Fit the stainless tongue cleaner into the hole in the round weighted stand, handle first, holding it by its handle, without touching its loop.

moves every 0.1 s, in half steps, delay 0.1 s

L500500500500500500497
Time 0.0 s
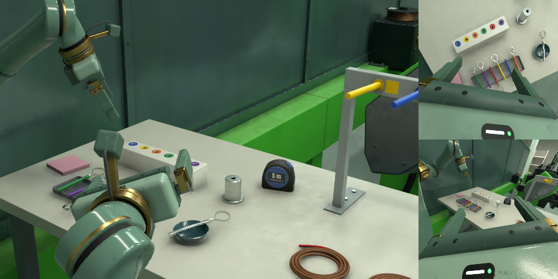C522 R479579423505507600595468497110e453634334 L449598544540590518526508404110e371589556

L508502493499500502500
L519508482497498503491
L539518465494496508500
L561530447490494512488
L574536437487494516500
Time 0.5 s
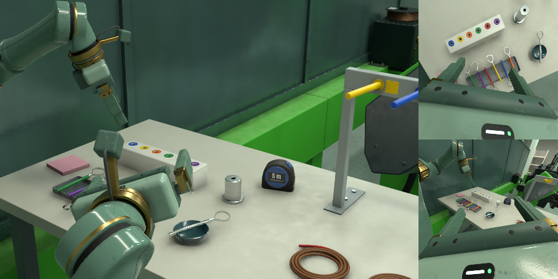C522 R479579423505507600595468497110e453634334 L455601539536592516528506404086e376585559

L578538432486492517486
R498498499 L577540431485492519500
L577540431483492517486
L575542430482490519500
L572544430481490520488
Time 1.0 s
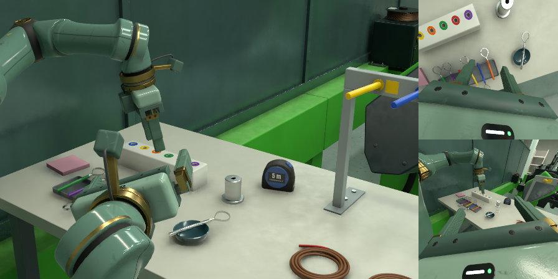C522 R479579423505507600595468497110e453634334 L476611522519598505535498406058e403566560

L569550430478490524500e608460459
L566550435477488525491e599470454
L555548442477486525500e590476449
L546548447476486527497e577490452
L532544457475488524500e560508461
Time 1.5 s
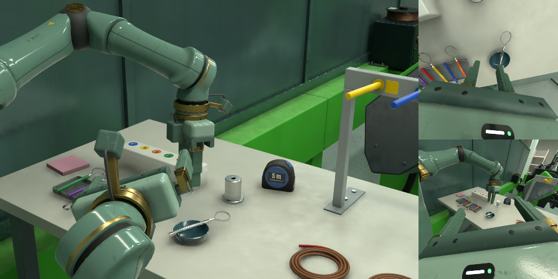C522 R479579423505507600595468497110e453634334 L493625505496599486546490412034e432556549

L519542467477488522500
L508534478481488520500
L500522487486492514500
L498510493492496507500
hold
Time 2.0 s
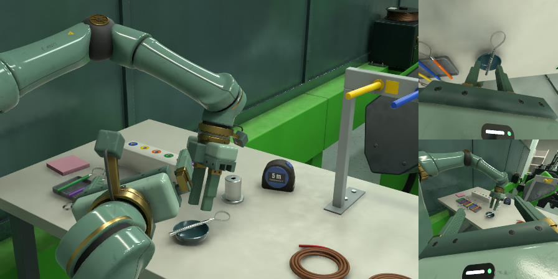C522 R479579423505507600595468497110e453634334 L497634499481593469556485418034e444560543

L500500500
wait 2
L498500499500500500485
L496510492
L494522485500502500500
L494528482
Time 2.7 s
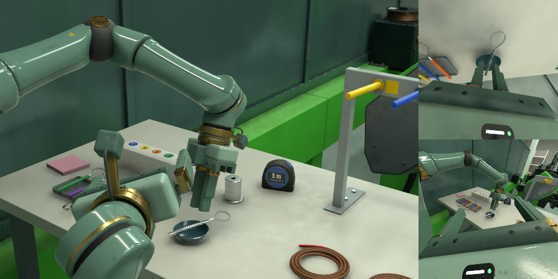C522 R479579423505507600595468497110e453634334 L497635498481593468556484419019e444561542

L494526485
L493524489
L493518492500500500500
L495514493
L495510496
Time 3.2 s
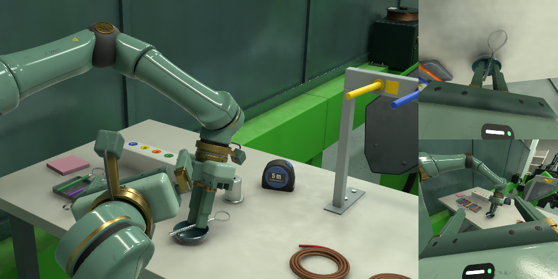C522 R479579423505507600595468497110e453634334 L495641495480593469555484418019e446564541

hold
hold
hold
L500500500500500500481
hold
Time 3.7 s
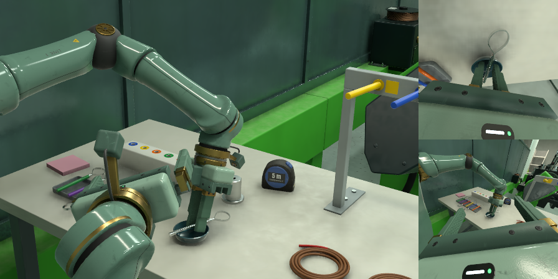C522 R479579423505507600595468497110e453634334 L495643494480593469555484418019e446565541

hold
hold
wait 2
L500486500503500497500
L503470503503502493500
L507454508509502482500
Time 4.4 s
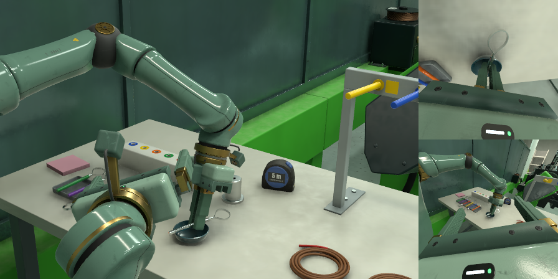C522 R479579423505507600595468497110e453634334 L495641494481593470555484418007e446564541

L510446513516502474500
L515444520518502468500
L521448525518504468500
L524452530518504468500
L526456534518502468500
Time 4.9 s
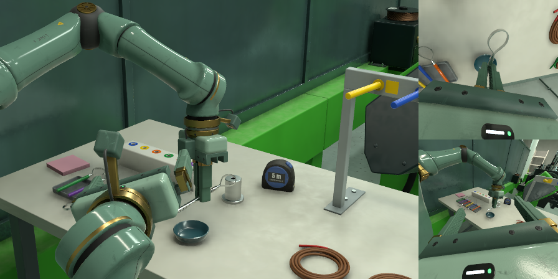C522 R479579423505507600595468497110e453634334 L499628499505599484549484414006e438555545

L527460540518502468500e468490518
L530462542519504467500e471498517
L532466544519504467500
L532470544519502467500
L529476544519502467500
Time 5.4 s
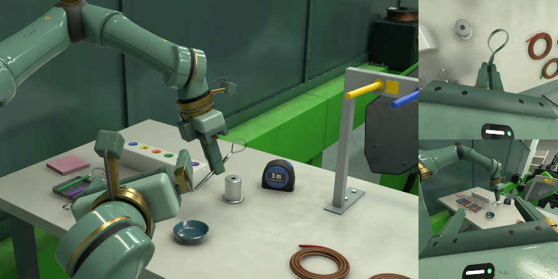C522 R479579423505507600595468497110e453634334 L507618510534594500542485410006e430552549

L529478544518504465500
L528482545518504465500
L527486543518502468500
L525490539518502468500
L521494535519502467500
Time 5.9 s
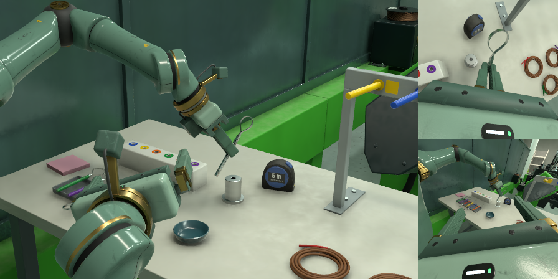C522 R479579423505507600595468497110e453634334 L514613522560579515536490407006e423555553

L516498534518502465500
L513502529518504465500
L510504523519504467500e484520510
L503508518519504467500e491514505
L500510510518504468500e498512506
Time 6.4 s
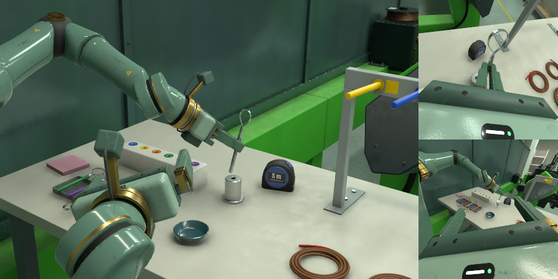C522 R479579423505507600595468497110e453634334 L518614530580554525532496405006e418562557

L496512505515502471500e502516501
L494508501511502480500e506510499
L496506499507502488500e503506500
hold
hold
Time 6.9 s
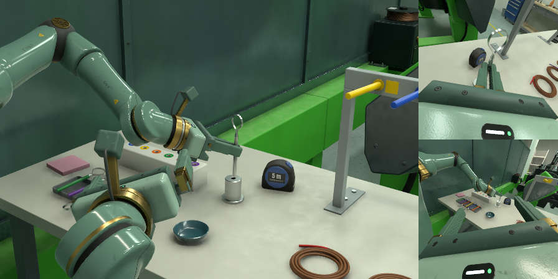C522 R479579423505507600595468497110e453634334 L517617531589536528529501404006e418565557

hold
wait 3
L498498499500500497500
hold
hold
hold
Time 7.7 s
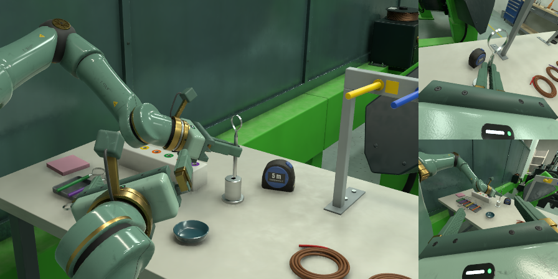C522 R479579423505507600595468497110e453634334 L517616531590535528529500404006e418565557

L498502506
L496504512e496492502
L496504515498500499500e494492501
L497502510e497496500
L497504507e497500500
L498504506
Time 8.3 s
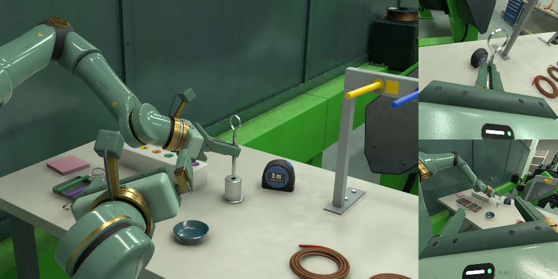C522 R479579423505507600595468497110e453634334 L517617533590535527529499404006e417564557

L499506502
L498510499
L498516499
L500520500e514498496
L499526502e519494492
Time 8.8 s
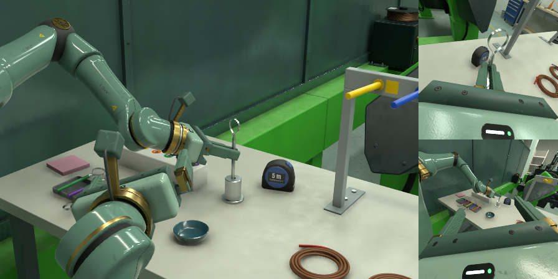C522 R479579423505507600595468497110e452634334 L516620534590535527529499404006e418565557

L497530500e529492487
L498532499e527492489
L500530500e523502490
L497524500e520502491
L497516500e512500494
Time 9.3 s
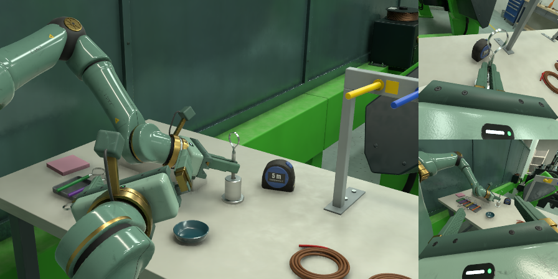C522 R479579423505507600595468497110e453634334 L517628534590535527529499404006e424564555

Le509498495
hold
hold
hold
hold
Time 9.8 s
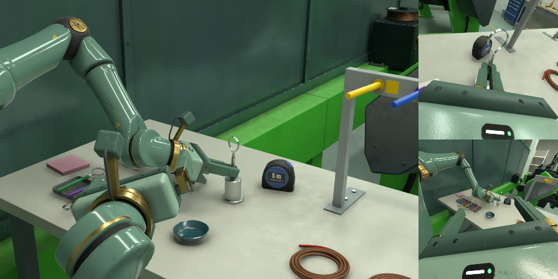C522 R479579423505507600595468497110e453634334 L517630534590534527529499404006e426563554

L497502500500500500523
hold
L500500500
hold
L494496498500500500510
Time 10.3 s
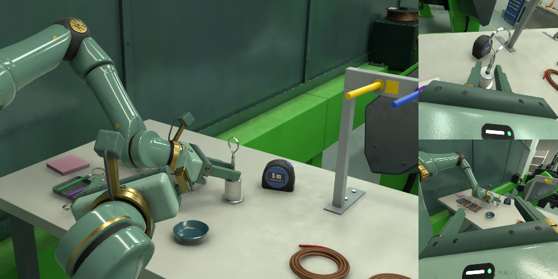C522 R479579423505507600595468497110e453634334 L516630534590534527529499404029e426564554

L484492495
L466482491500500500510
L450468485
L441456483500500500510
L441448483
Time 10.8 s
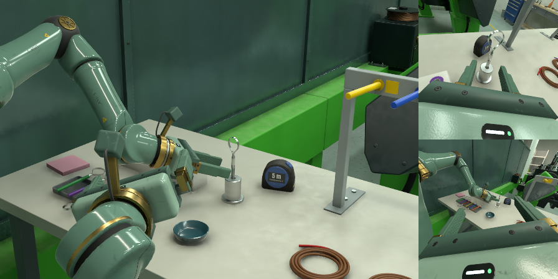C522 R479579423505507600595468497110e453634334 L508626531590535527529499404060e420563556

L454450486500498500510
L469462490
L485478496501500498500
L494490498
hold
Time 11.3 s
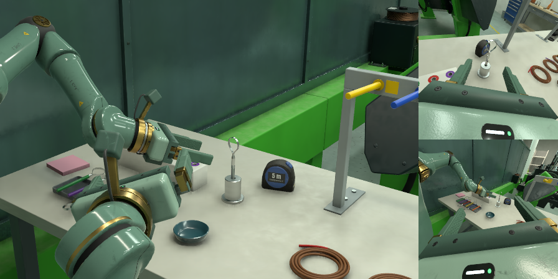C522 R479579423505507600595468497110e453634334 L500617528590534528530500405069e407564560

hold
hold
hold
hold
hold
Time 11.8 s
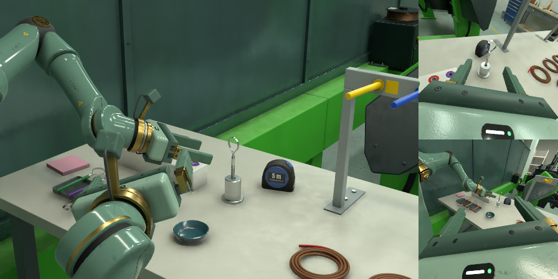C522 R479579423505507600595468497110e453634334 L500616528590534528530500405069e406564560

hold
hold
hold
hold
hold
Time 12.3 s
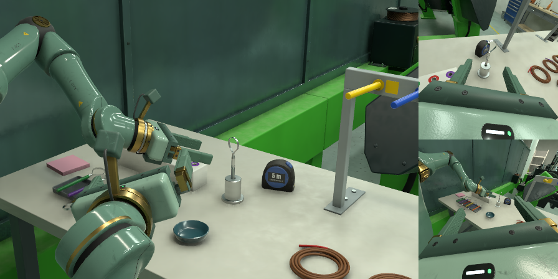C522 R479579423505507600595468497110e453634334 L500616528590534528530500405069e406564560

done
